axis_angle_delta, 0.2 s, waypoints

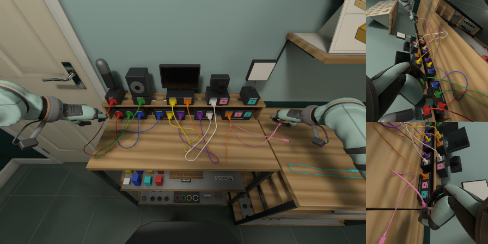R 507 -397 946, 33 -29 -90, 66 75 0, 3, tips 15 28 90, 16 49 91, 5 38 53. L 440 292 1027, 40 17 -90, -37 93 1, 10, tips 14 -23 90, 15 -56 91, 6 -37 62. Base. Head 0 41. Camera 141 0 1367, 66 0 -75, 0 -100 0

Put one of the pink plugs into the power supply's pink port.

right position: 2.0 3.8 -0.9; rotation: 0.04 -0.01 1.00 12.8; gripper: 0.0; thumb: 0.1 1.1 -0.5; index: 0.1 -1.0 -0.5; middle: 0.0 0.0 0.0
left position: 0.0 0.0 0.0; gripper: 1.1; thumb: 0.0 0.0 0.0; index: 0.0 0.0 0.0; middle: 0.0 0.0 0.0
base: 0.0 0.0 0.0
